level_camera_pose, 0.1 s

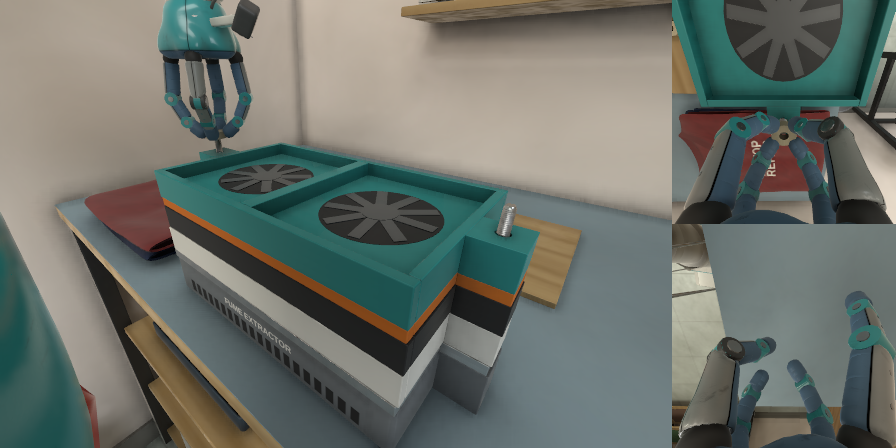R 313 19 43, 0 100 0, 100 0 10, 20, tips 0 -20 123, 75 0 122, 0 14 124, -32 0 123. L -148 67 393, 0 100 0, 9 0 -100, 17, tips 0 15 123, 15 0 123, 0 -16 123, -16 0 123. Base. Head 47 27. Camera 248, 0 45 89, 100 0 0
R578505261500600500600500510020t500500500i500500500m500500500r500500500 L463517348500600500509500400017t500500500i500500500m500500500r500500500 B500500500 E500500

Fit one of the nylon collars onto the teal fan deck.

R578505261500600500600500510021 L463517348500600500509500400003t500491495i489500494m497514493r515500493 E499500
